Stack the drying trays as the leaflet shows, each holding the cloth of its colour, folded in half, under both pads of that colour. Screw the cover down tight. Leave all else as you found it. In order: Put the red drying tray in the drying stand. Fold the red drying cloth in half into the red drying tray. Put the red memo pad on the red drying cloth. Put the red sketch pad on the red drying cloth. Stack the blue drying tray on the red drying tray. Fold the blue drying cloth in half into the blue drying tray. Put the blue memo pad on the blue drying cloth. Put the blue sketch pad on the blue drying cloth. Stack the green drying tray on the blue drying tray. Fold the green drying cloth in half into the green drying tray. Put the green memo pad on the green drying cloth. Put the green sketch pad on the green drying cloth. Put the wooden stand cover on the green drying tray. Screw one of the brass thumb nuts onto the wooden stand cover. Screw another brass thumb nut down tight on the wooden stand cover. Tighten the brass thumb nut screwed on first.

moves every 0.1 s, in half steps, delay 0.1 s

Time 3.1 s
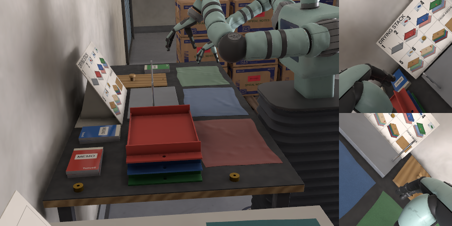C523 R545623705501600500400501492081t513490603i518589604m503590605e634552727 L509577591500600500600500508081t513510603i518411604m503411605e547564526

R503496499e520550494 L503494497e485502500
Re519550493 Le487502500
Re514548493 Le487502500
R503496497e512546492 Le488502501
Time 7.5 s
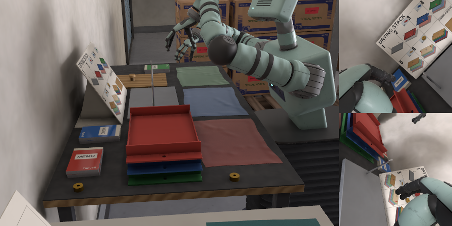C523 R514607661466594497439476425081t513490603i518589604m503590605e590601726 L509577591500600500600500508081t513510603i518411604m503411605e541565526

hold
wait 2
R505496498
R506494496
hold
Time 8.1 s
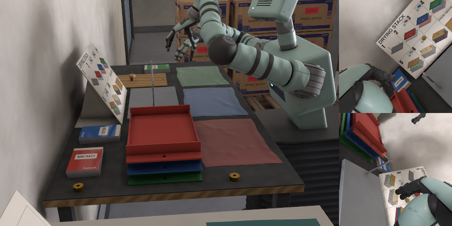C523 R514607661466594497439475425081t513490603i518589604m503590605e590601726 L509577591500600500600500508081t513510603i518411604m503411605e541565526

hold
hold
R501496492502498501500t500502500i500499500m500499500 L502498490499504502500t500498501i500502501m500501500
R500496485502496501500t500507502i500495501m500497500 L505502480498508504500t500492502i500505501m500503500
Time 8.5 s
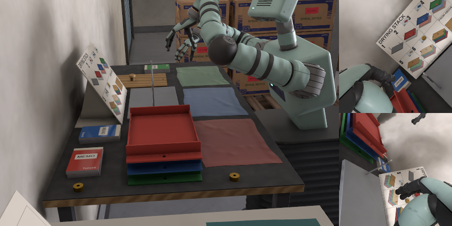C523 R514607660466594497439476424081t513490603i518589604m503589605e590600726 L509577591500600500600500506081t513510603i518411604m503411605e540566525

R502496472504494502500t500504501i500497501m500499500 L506506463498514504500t500499500i500501500m500501500e499520464
R500496461504492502500i500497501m500498500 L505510450496520505500t500491502i500506501m500505500e503526446
R499496449505488504500t500502500m500499500 L506512439494526508500t500499500i500501500m500502500e507530437
R499498445505486504500t500507501i500494501m500497500 L508512435494530508500t500497501i500503501m500501500e508546429
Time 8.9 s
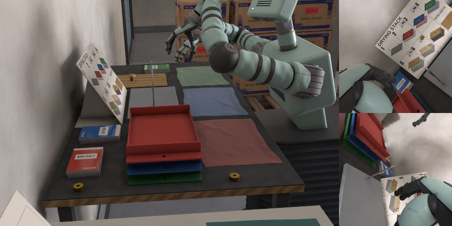C523 R513607652464593498445477420078t513495605i518584606m503587605e587591725 L509580581495600497600505492074t513503605i518417606m504415605e541571514

R499498445505488504500t500502500i500498500m500495500e480426480 L508514433494530508500t500491501i500506501m500502500e507562437
R497496448505488504500t500505501i500498501m500498501e462472483 L507514433494528508500t500498499i500503500m500505500e508568444
R497496448505488504500t500499499i500502499m500499500e434530485 L507516433494530508500t500501499i500500499m500501500e510574450
R498498446505486502500t500502499i500498499m500495500 L507516433492530507500t500498500i500502500m500503500e514574454
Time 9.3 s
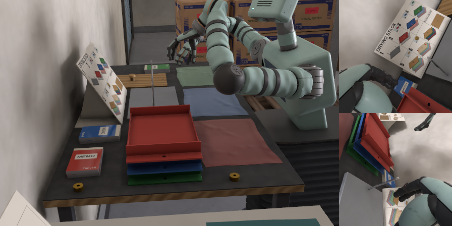C523 R512607641462593498453479414071t513500605i518583606m503584606e578584722 L510584566487599495594511468068t513500605i518420606m504418605e543585500

R497498444505486502500i500500499m500496499 L507514431492530507500t500501500i500500499e516576459
R498496442505486504500t500503500i500499499m500495500 L508514429492530507500t500498500i500502500m500501500e518582464
R498496442505486504500i500498499m500496500 L508516429494530508500t500488500i500508501m500504500
R500496443505488504500t500503500i500496500m500495500 L507514431494532508500t500499499i500504500m500504500
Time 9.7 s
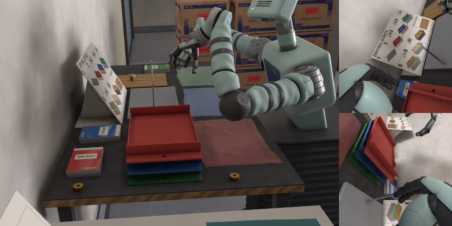C523 R510607628460592498463482409065t513502605i518580606m504578605e562592715 L511587551479598495583515447062t513496605i518424606m504420605e548602491

R500498443505488504500i500496500 L507516433492532507500t500500499m500505500
R499496445505486504500t500505500m500499500 L507516433492530507500t500499500i500501500e523566488
R496498446505486504500t500514500i500491500m500496500 L507516433491530509500t501485499i500508500m500506500e524560491
R497498444505486504500t500503500i500497500m500496500 L505518432491530509500t500497500i500503500m500504500e531548481
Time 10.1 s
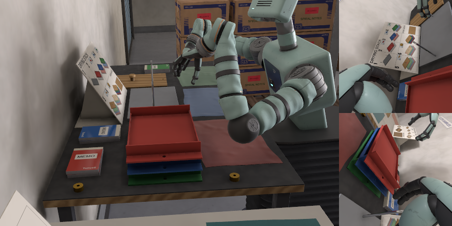C523 R509607616458591498472485405054t513508605i518574606m504574605e549595705 L511591535470595496567517428051t513491605i518429606m504425605e554616487

R498500437505486504500i500497500 L503522431492530507500t500498500i500502500e532544484
R494504431506486505500t500503500i500498500m500498500 L501526430490530507500t499504500m500502500e530540487
R492510426506486505500t499500500i500499500 L498532431488530508500t500499500i500501500m500501500e530536487
R491514419506484505500t500502500i500499500m500499500 L497538430485528509500t500493499i500504499m500502500e533532486
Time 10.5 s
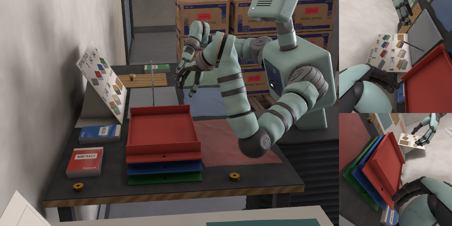C523 R507609601456590497483489402047t513511605i518571606m504571605e538597692 L511598520464593497547516413047t513490605i518431606m504429605e561625483

R491516414508484506500t501509499i500494500m500496500 L494540431485528509500t500499500i500502500m500504500e533528484
R491516413508484506500t500502500i500496500m500496500 L492542430485528509500t500495500i500503500e531522485
R490518412506484505500i500499500m500499500 L492544430485528509500t500501500m500501500e528518486
R488518415506484505500i500499500m500498500 L491542432484526510500t500499500m500501500e526512487
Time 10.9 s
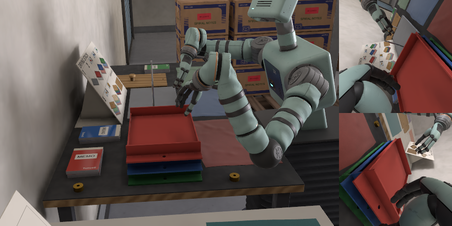C523 R503613581453588498496495400040t513514604i518567606m504568605e529599673 L508608504457590497526509404039t513485605i518434606m504432605e569630479

R491516423506484505500 L492536439485524509500t500502500m500502500e525504485
R492512435505486504500 L495530449488522508500e518500489
R495508454503490503500 L499522464491516505500e511500494
R497504472501494503500 L499512478494510504500e503500497
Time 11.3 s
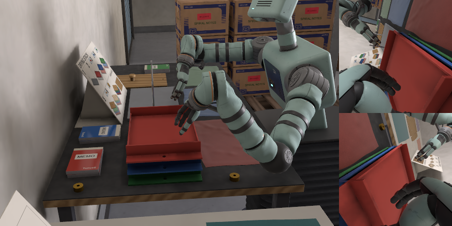C523 R501617566451587497506500400040t513513605i518566606m504566605e526601659 L506616492451587497509502400040t513487605i518435606m504434605e574631476

R501500489 L500504491495504502500e501500498
hold
R501496503
hold
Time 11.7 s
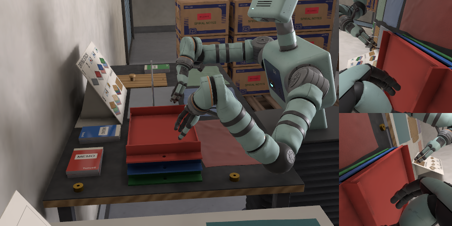C523 R500617564451587497507500400040t513513605i518566606m504566605e526601657 L506617490450587496507500400040t513487605i518435606m504434605e574630475

hold
hold
R502496505 L503494503
R501496507 L505492504
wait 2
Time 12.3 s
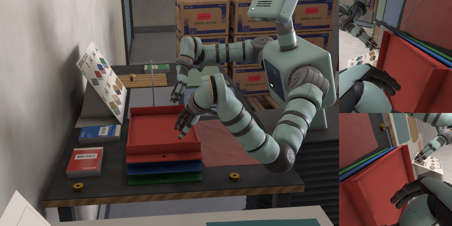C523 R500617565451587497507500400040t513513605i518566606m504566605e526601657 L506616491450587496508500400040t513487605i518435606m504434605e575630475

hold
Le509490489
Le532470468
Le546452457
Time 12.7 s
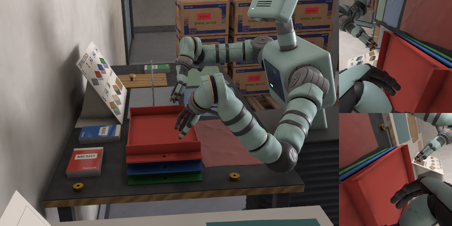C523 R500617565451587497507500400040t513513605i518566606m504566605e526601657 L506616491450587496508500400040t513487605i518435606m504434605e578627471

Le549440456
Le550430459
Le546424466
L501496503e540420474
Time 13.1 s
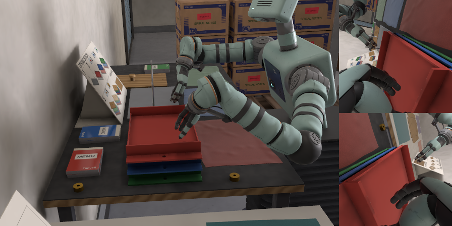C523 R500617565451587497507500400040t513513605i518566606m504566605e526601657 L506616491450587496508499400040t513487605i518435606m504434605e590612462

Le534416483
Le524426491
hold
hold
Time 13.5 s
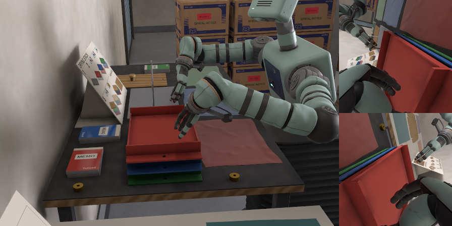C523 R500617565450587497507500400040t513513605i518566606m504566605e526601657 L506616491450587496508500400040t513487605i518435606m504434605e596597459

hold
R497502501i500499500 L500502500i500501500
R495508502t500506499i500495499m500498499 L497508501t500494499i500504499m500502499
R491516500t500502500i500497500m500498500 L493516501t500498500i500503500m500502500
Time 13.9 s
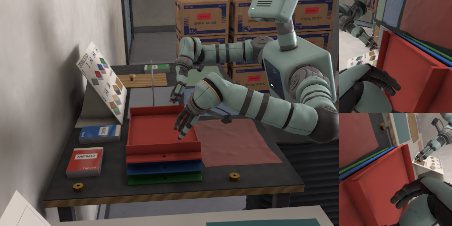C523 R500618565451587497507500400038t513514604i517564605m504566605e526602657 L505617490450587496508500400038t513486604i518436605m504434605e595598459

R487522500t500505500i500495500m500495500 L488522501t500496500i500505500m500505500
R485526500t500504500i500496500 L485528500t500496500
R483526499i500496500m500495500 L483530499i500504500m500505500
R483526499499500502500m500499500 L485528500m500501500
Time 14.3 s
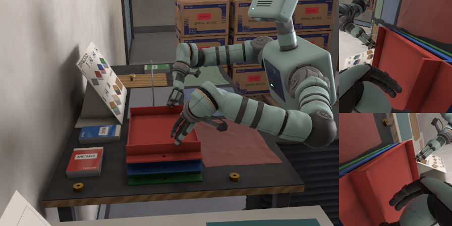C523 R496624564451587497507500400028t513519604i517559605m504561605e527606657 L501624490450587496507500400028t513481604i518441605m504439605e592603460

R487524500t501509498i500493498m500497499 L487524500t500491498i500507498m500503499
R491516500t500501500i500499500m500498500 L490516502t499500500i500501500m500502500
R495510502t500503500i500497500 L495510502t500498500i500502500
Rt500508498i500495499m500497499 Lt501492498i500505499m500503499
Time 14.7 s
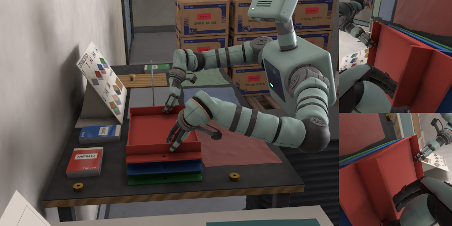C523 R493629564450587496507500400021t513523604i517556605m504558605e527609656 L499629490450587496508500400022t513478604i518444605m504442605e590606461

R501498503t500498500i500502500m500499500 Lt500501500i500498500m500501500
Rt500496501m500500501 Lt500504501
Lm500499501
Rt500500501i500499501m500498501 Lt500500501i500501501m500502501
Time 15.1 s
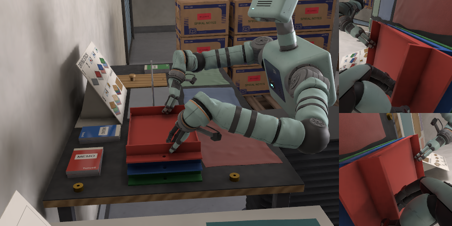C523 R493629564450587496507500400022t513522604i517557605m504557605e527610656 L499629490450587496508500400023t513478604i518443605m504443605e590607461

Rt500504501i500497501m500495500 Lt500496500i500503500m500504500
Rt500505500i500495500m500494500 Lt500495500i500504500m500505500
Rt500506500i500494500m500494500 Lt500495500i500505500m500505500
Rt500506500i500494500m500494500 Lt500496500i500504500m500505500
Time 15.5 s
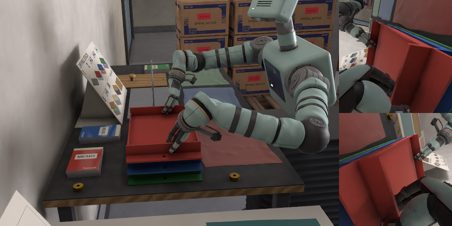C523 R493629564450587496507500400013t513527605i517552606m504551606e527610656 L499629490450587496508500400014t513474604i518447605m504448605e590607461

Ri500494500m500494500 Lt500496500i500505500m500505500
Rt500504500i500493500m500494500 Lt500496500i500505500m500505500
Rt500500499i500493499m500494499 Lt500496500i500505500m500505500
Rt500508497i500495498m500497498 Lt500496500i500505500m500506500
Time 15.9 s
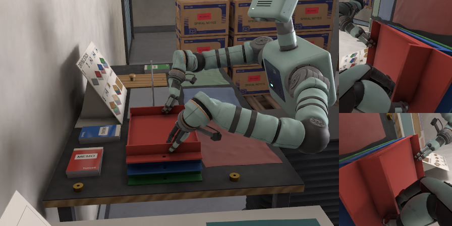C523 R493629564450587496507500400004t513529605i518546606m504546606e527610656 L499629490450587496508500400004t513470605i518453606m504453606e590607461

Rt502521492i499489494m500494496 Lt499500500i500503500m500501499
Rt504531484i499483490m500491494 Lt501488495i499508496m500505496
Rt504532483i499481489m501489494 Lt503476488i499515492m500508494
Ri499480489 Lt504469483i499520489m500511494
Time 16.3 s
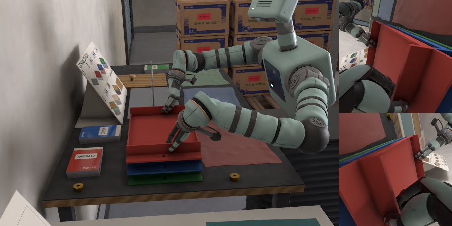C523 R493629564450587496507500400000t513533604i517545605m504545605e527610656 L498629490450587496508500400001t513468604i518455605m504454605e590607461

L504496502i498519490
Rm498489494
Ri498481490
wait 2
R502492501 L503492503
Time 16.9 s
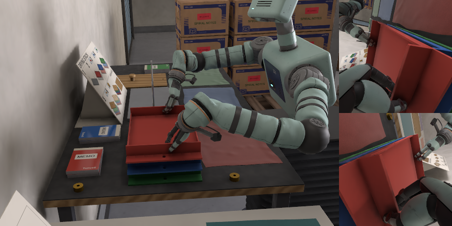C523 R493629564450587496507500400000t514532604i519545605m507545605e527610656 L499629490450587496507500400000t512467604i518455605m501454605e590607461

R502488501 L503486503
R504482502m497488493 L504480502
R505478502 L504476502
R504476502 L503476503
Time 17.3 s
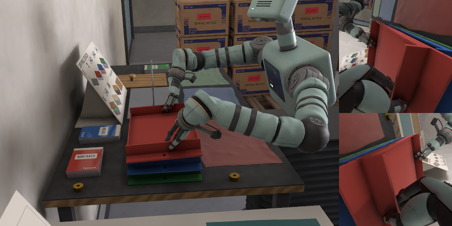C523 R493627564450587497507500400000t514532604i518545605m503545605e527608656 L498626490450587496507500400000t512467604i517455605m501454605e590605461

R503476503t504531483m501489494 L503476503
R503480503 L504478502
R504484502 L504484502
L503490503
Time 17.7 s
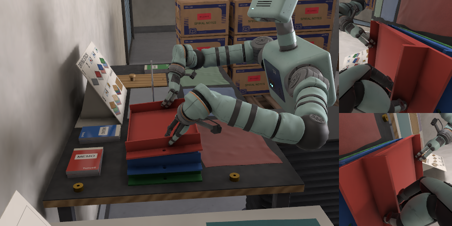C523 R493623564450587496507500400000t513532604i518545605m502545605e526606656 L499623490450587496507500400000t512467604i517455605m501454605e589604461

hold
L503494503m503511494
hold
R503494503
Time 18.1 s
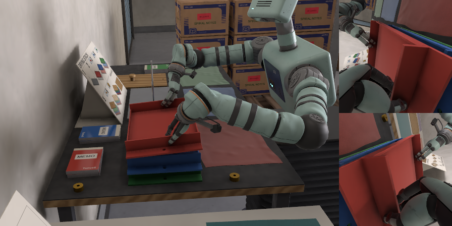C523 R493623564450587496507500400000t513532604i518545605m502545605e526605656 L498623490450587496507500400000t513467604i518455605m505454605e589604461

R502488505 L505488504
R501482507499500502500 L504480506501500503500m498510495
R500472509 L502472510
R499462513500500504500 L500462513498500504500
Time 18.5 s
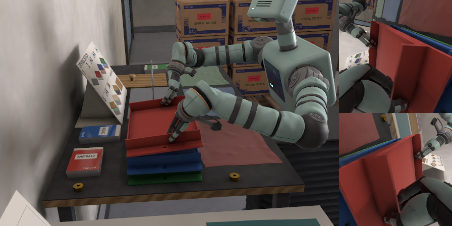C523 R492620565450586496507500400000t513532604i518545605m502545605e526604657 L498620491450586497508501400000t513467604i518455605m504454605e589602461

R499452517 L499452517
R498446519500500504500 L498448519500500504500
R497446521500500504500 L497446521500500504500
R497450525498500504500 L497450525500500504500
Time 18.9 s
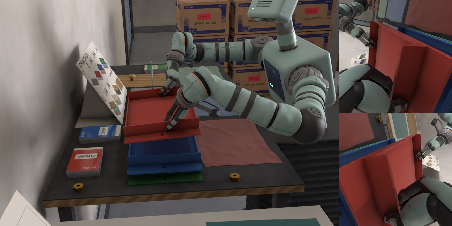C523 R491610568447585496508501400000t513532604i518545605m502545605e526597659 L497610494447585496507500400000t513467604i518455605m504454605e586599462

R495458535498500504500 L497460536500500504500
R494470548500500504500 L495468548500500504500e476492509
R492480560m502488493 L494478561e471496511
R490488570499500502500 L492486571e467504514
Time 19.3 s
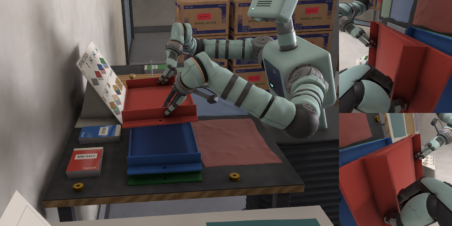C523 R489604578445584496508500400000t513532604i518545605m502545605e527595667 L496604504446584496507500400000t513467604i518455605m504454605e582597464

R490492575 L490492575500500504500
R492492575499500502500 L492492575
R491496577 L494494576m500511494
R489494576501502503500 L491492577
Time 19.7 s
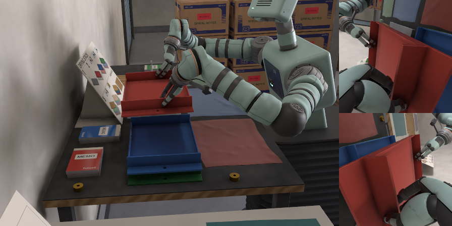C523 R487603594444583495508500400000t513532604i518545605m501545605e532597680 L493603520444583496508500400000t513467604i518455605m503454605e574598467

R489494576e520516547 L491494577499500502500
R492496575e523516546 L494494576
R492498575500500500500 L495494574501500503500
R494496576t503531483m503487492 L496494575m503512494
